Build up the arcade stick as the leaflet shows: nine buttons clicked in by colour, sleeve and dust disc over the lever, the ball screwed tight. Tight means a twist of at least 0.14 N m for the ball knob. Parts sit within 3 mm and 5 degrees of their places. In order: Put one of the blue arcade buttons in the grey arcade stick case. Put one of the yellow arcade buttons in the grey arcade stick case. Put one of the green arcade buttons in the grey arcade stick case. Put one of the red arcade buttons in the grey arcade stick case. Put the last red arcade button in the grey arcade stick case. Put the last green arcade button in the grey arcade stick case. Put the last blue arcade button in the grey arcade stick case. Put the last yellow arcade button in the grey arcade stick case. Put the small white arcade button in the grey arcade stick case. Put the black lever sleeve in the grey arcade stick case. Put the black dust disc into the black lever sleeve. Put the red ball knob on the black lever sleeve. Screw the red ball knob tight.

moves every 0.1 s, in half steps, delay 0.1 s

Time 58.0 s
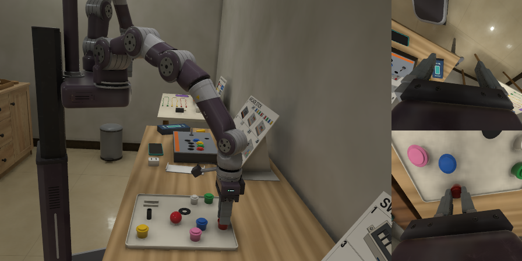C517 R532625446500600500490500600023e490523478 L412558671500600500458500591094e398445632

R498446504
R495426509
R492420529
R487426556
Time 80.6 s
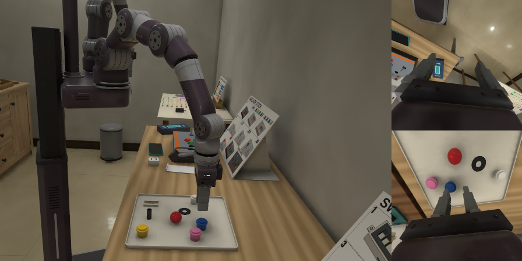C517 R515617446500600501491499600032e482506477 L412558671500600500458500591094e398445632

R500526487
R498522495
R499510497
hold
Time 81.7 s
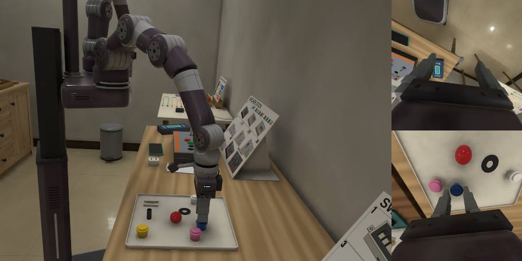C517 R516622443500600500491500600032e482513474 L412558671500600500458500591094e398445632

hold
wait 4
R500504500
R503510499
R503512499
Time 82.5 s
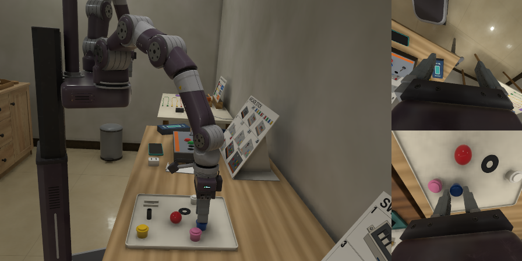C517 R516623443500600500491500600032e482514474 L412558671500600500458500591094e398445632

R500512500
hold
hold
hold
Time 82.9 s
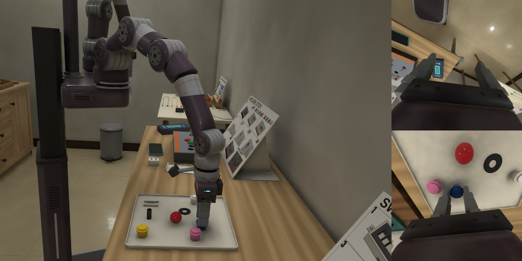C517 R516625443500600500491500600032e483516474 L412558671500600500458500591094e398445632

R497498501500498500468
hold
R499498502
hold
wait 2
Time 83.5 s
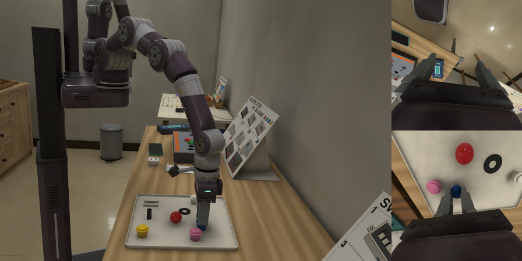C517 R516625443500600500490500600023e483516474 L412558671500600500458500591094e398445632

R497488501
R497472501
R499448502
R498430508
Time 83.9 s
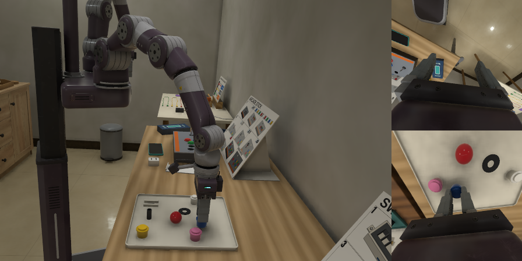C517 R516622443500600500490500600023e482514474 L412558671500600500458500591094e398445632

R497422528
R494428551
R494450578
R491474601
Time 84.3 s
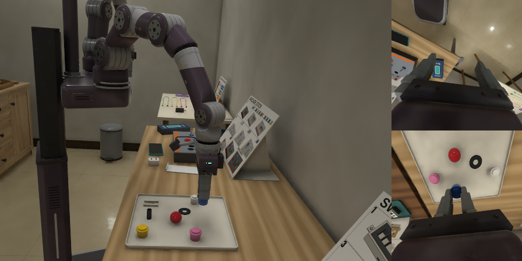C517 R516607450501600499490501600023e481499479 L412558671500600500458500591094e398445632

R490490612
R489496614
R489498614
R489498614
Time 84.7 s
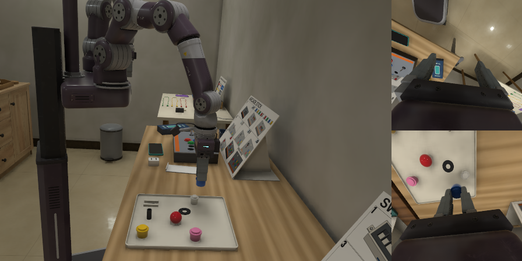C517 R514605473500600499490501600023e482490491 L412558671500600500458500591094e398445632

R489498614
R489500614
R489500614
R489498614
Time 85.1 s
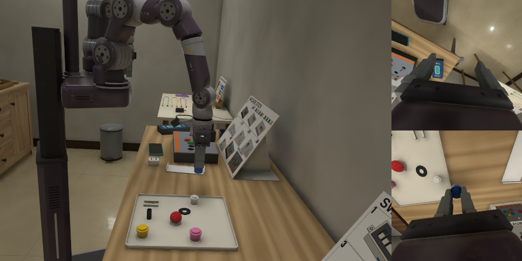C517 R511605496500600499490501600023e483485504 L412558671500600500458500591094e398445632

R489498614
R488500615
R490500612
R488500611
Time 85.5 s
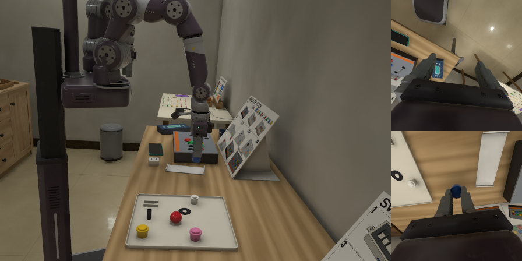C517 R509605520500600499490501600023e484483520 L412558671500600500458500591094e398445632

R489500614
R489498614
R489500614
R487502613
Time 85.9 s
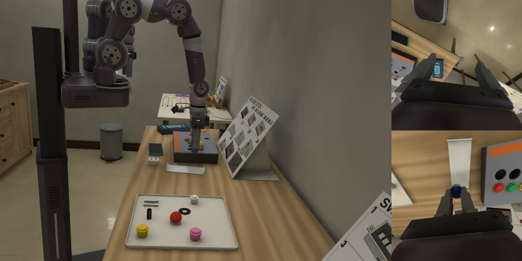C517 R507605543500600499490501600023e484483536 L412558671500600500458500591094e398445632

R489504614
R491504610
R489506605
R489506596
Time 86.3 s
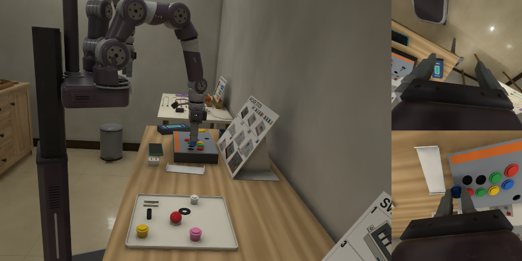C517 R505606567500600499490501600023e481485551 L412558671500600500458500591094e398445632

R490508576
R494512551
R495518527
R498518513
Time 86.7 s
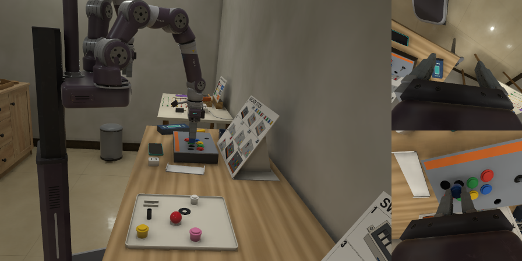C517 R504608581500600499490501600023e479489561 L412558672500600500458500591094e398445632

R498512504
hold
hold
hold
hold
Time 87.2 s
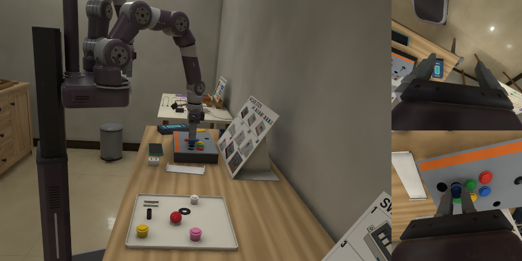C517 R504611582500600500490500600023e480491563 L412558671500600500458500591094e398445632

R499498497
R500498496
hold
hold
hold
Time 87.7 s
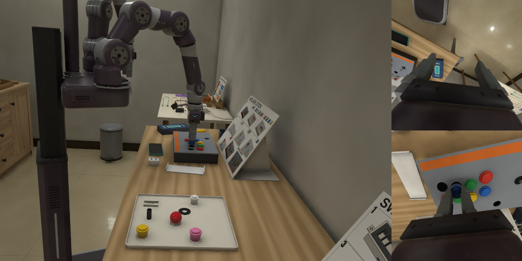C517 R504611582500600500490500600023e480491563 L412558672500600500458500591094e398445632

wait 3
R497504496
R497510496
R499514497
R499516497
R499520497
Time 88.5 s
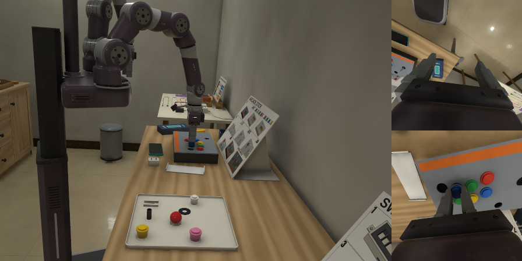C517 R504613582500600500490500600023e480493563 L412558671500600500458500591094e398445632

R498526499
R498530499
R499528497
R499518497
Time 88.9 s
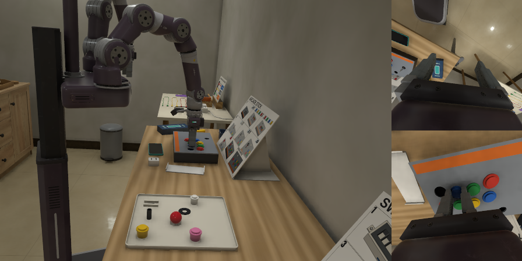C517 R504618582500600500490500600023e482497564 L412558671500600500458500591094e398445632

hold
R499506497
R499494497
R499492497
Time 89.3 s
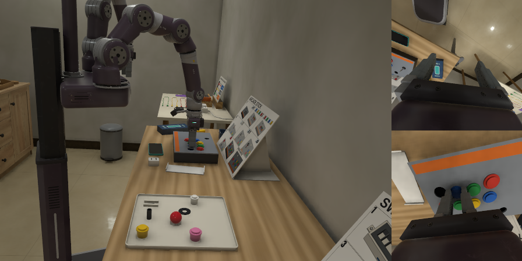C517 R504618582500600500490500600023e482498564 L412558671500600500458500591094e398445632

hold
hold
hold
R499492497500500500510
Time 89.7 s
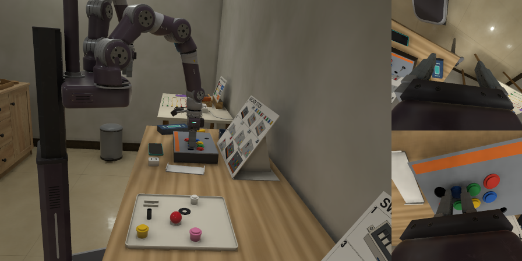C517 R504618582500600500490500600023e482497564 L412558672500600500458500591094e398445632

R499492497500500500505
hold
hold
hold
hold
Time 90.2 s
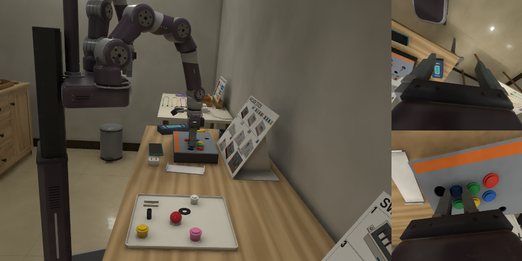C517 R504617582500600500490500600028e482497564 L412558672500600500458500591094e398445632

hold
R498500499
hold
hold
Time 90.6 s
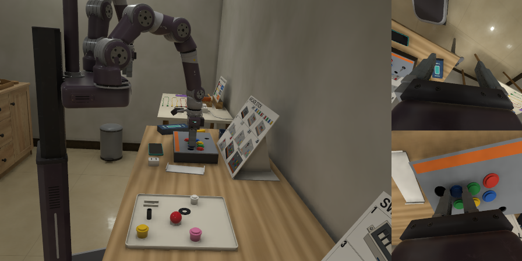C517 R504617582500600500490500600028e482497564 L412558672500600500458500591094e398445632

hold
hold
R499488497
R499474497
R496454487
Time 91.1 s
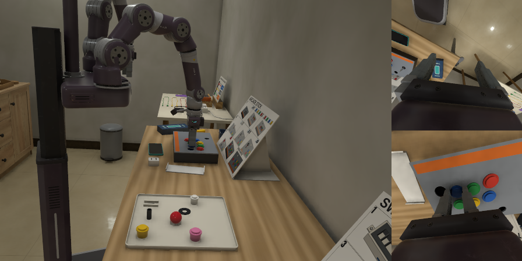C517 R504616582500600500490500600028e481496564 L412558671500600500458500591094e398445632

R494442472500500500504
R489450443
R483470415
R479486395e495474439
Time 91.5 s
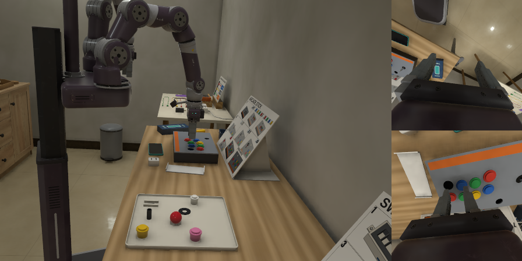C517 R503607576500600500490500600032e479486558 L412558672500600499458500591094e398445632

R480496389e500482435
R479500388e502486434
R477500387e501488431
R475500386
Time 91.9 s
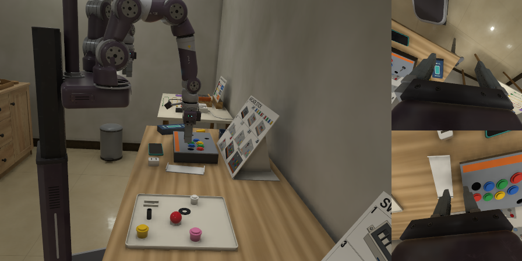C517 R499605554500600501490499600032e479482544 L412558671500600500458500591094e398445632

R476500384
R478500385
R478500385
R476500384
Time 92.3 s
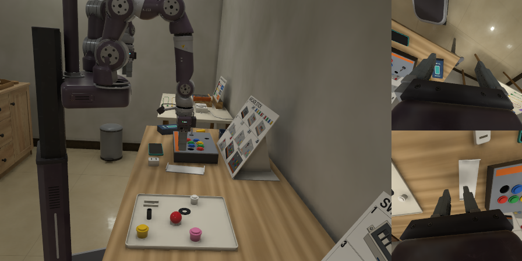C517 R494605530500600501490499599032e479480528 L412558671500600499458501591094e398445632

R476498384
R477498387
R476500384
R476500384
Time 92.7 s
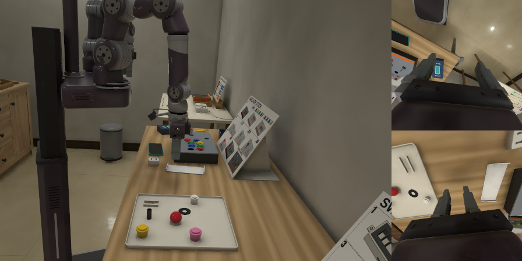C517 R490605506500600501490499599032e476480510 L412558671500600499458500591094e398445632

R476500384
R478500385
R477500387
R475502386
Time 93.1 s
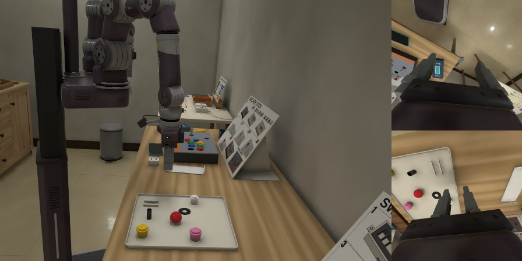C517 R486605483500600502490499600032e470481493 L412558671500600500458500591094e398445632

R476506389
R476514389
R477522387
R478532392
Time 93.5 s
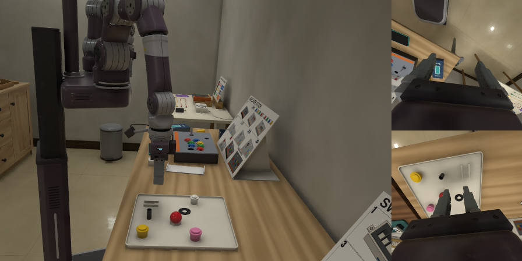C517 R482607459500600501490499600032e464486480 L412558671500600500458500591094e398445632

R480536398
R482536412
R484534427
R488530449
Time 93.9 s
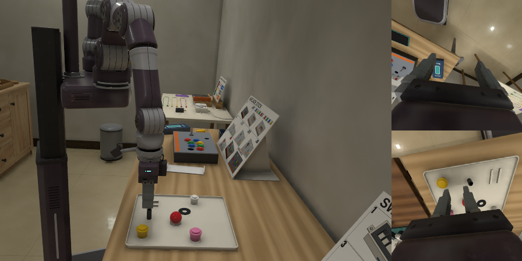C517 R478614438500600502490498600032e461497468 L412558671500600500458500591094e398445632

R491528469
R497526485
R498522495
R498512499
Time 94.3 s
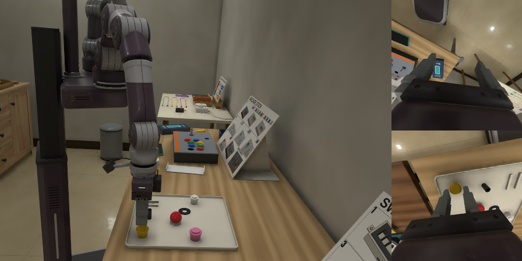C517 R476620430500600501490499600032e459505463 L412558671500600500458500591094e398445632

hold
R499500502
hold
hold
hold
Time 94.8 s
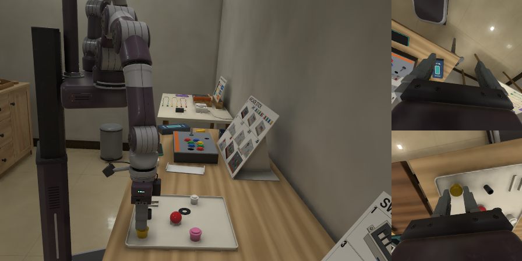C517 R476622430500600500490500600032e460506463 L412558671500600500458500591094e398445632

R501498503
R500498504
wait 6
R503502499
R504508497
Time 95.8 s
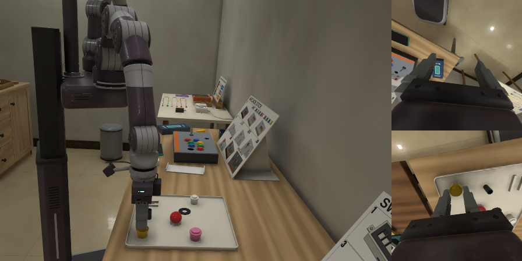C517 R476622430500600500490500600032e460506463 L412558671500600500458500591094e398445632

R503514499
R500512500
R500506500
hold
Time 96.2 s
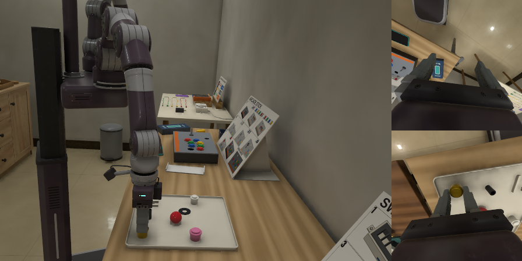C517 R477625429500600500490499600032e460509462 L412558671500600500458500591094e398445632

R499498502
R498498504498500499468
hold
hold
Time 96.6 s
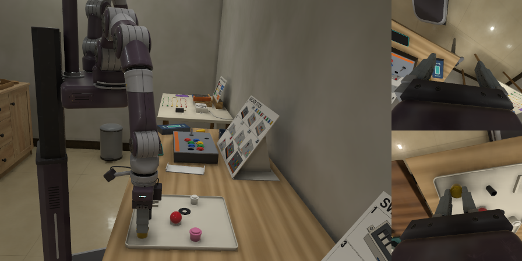C517 R477625429500600500490500600023e460509462 L412558671500600500458500591094e398445632

R500498500
hold
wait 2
R499486502
R499472502
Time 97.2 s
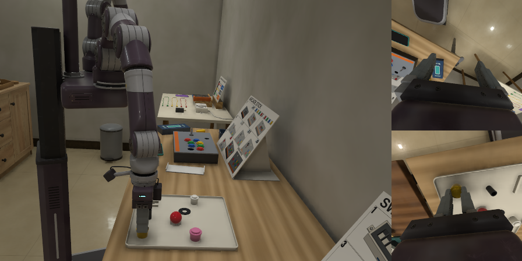C517 R477625429500600500490500600023e460509462 L412558671500600500458500591094e398445632

R500448504
R502428510
R505420530
R509430556
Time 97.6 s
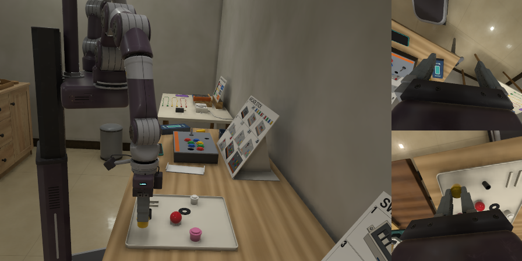C517 R477615430501600499490501600023e459500465 L412558671500600500458500591094e398445632

R515454584
R521476605
R522492615
R521498616
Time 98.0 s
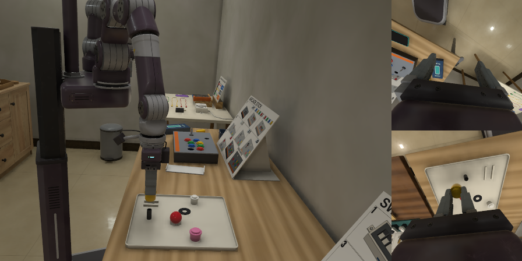C517 R480605446500600499490501600023e462487475 L412558671500600500458500591094e398445632

R521500614
R521500614
R520500616
R521498616503500499500
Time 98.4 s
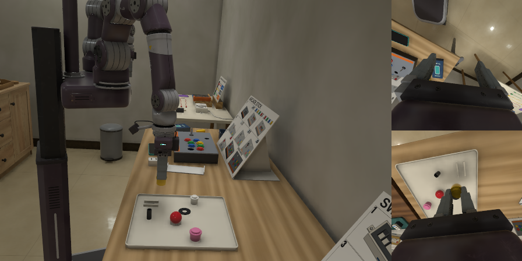C517 R484605469500600499490501600023e467482487 L412558671500600500458500591094e398445631

R521498616
R521500616
R521500616
R520500616
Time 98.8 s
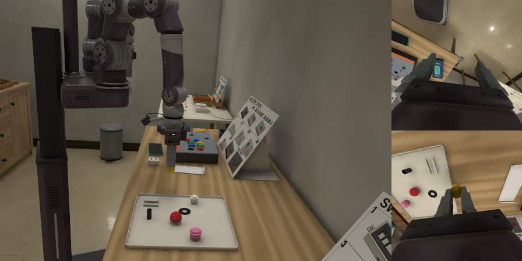C517 R489605493500600499491501600023e474480502 L412558671500600500458500591094e398445631

R520500616
R520500616
R519500617e508504585 Le500498500
R519500617
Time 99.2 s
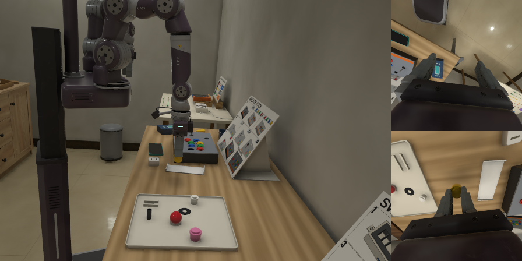C517 R493605517500600498491502600023e478480519 L412558671500600500458500591094e398445631

R520502616
R520504616
R520504616
R519504613
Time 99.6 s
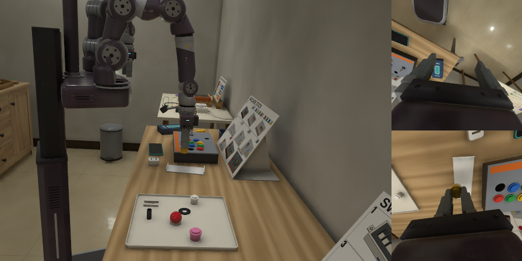C517 R498605541500600498491502600023e479481537 L412558671500600500458500591094e398445632

R517506607
R516508600
R514510579
R509512554
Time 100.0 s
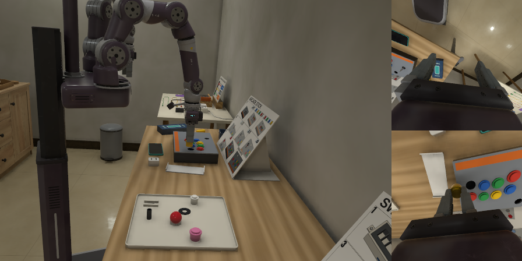C517 R502607564500600498491502600023e479485552 L412558671500600500458500591094e398445632

R504516531
R500518513
R501512503
hold
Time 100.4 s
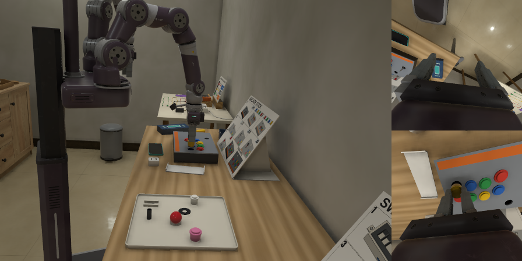C517 R503610572500600499491501600023e480489557 L412558672500600500458500591094e398445632

hold
R498498499
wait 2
R497500496
hold
